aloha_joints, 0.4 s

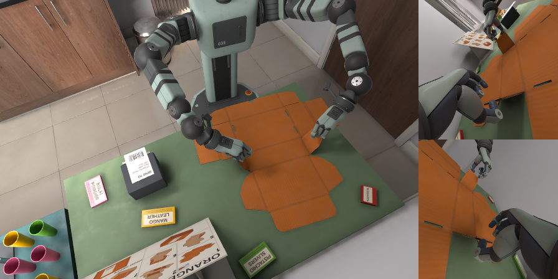R joints 115 29 47 64 5 -39 -76, 662 -123 62, 16 24 -96, 47 83 29, 19, tips 15 19 89, 14 63 91, 5 37 62, -8 34 56. L joints 116 32 46 65 4 -41 -77, 658 152 61, 16 -25 -95, -47 83 -30, 19, tips 13 -18 88, 14 -63 91, 5 -37 63, -8 -34 56. Torso joints 517. Base. Camera 1023 -252 821, -51 5 -86, 24 97 -9
[2.021, 0.563, 0.806, 1.128, 0.070, -0.718, -1.352, 0.24, 0.013, -0.018, 0.088, 0.014, -0.063, 0.091, 0.005, -0.037, 0.063, -0.008, -0.034, 0.056, 2.016, 0.502, 0.819, 1.120, 0.081, -0.678, -1.319, 0.23, 0.015, 0.019, 0.089, 0.014, 0.063, 0.091, 0.005, 0.037, 0.062, -0.008, 0.034, 0.056, 0.517, 0.000, 0.000, 0.000]

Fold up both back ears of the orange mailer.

[2.042, 0.501, 0.831, 1.163, 0.091, -0.655, -1.293, 0.23, 0.019, -0.019, 0.090, 0.013, -0.063, 0.092, 0.006, -0.037, 0.062, -0.008, -0.034, 0.056, 2.031, 0.432, 0.845, 1.133, 0.101, -0.628, -1.260, 0.22, 0.019, 0.019, 0.090, 0.014, 0.063, 0.091, 0.005, 0.037, 0.062, -0.008, 0.033, 0.055, 0.517, 0.000, 0.000, 0.000]
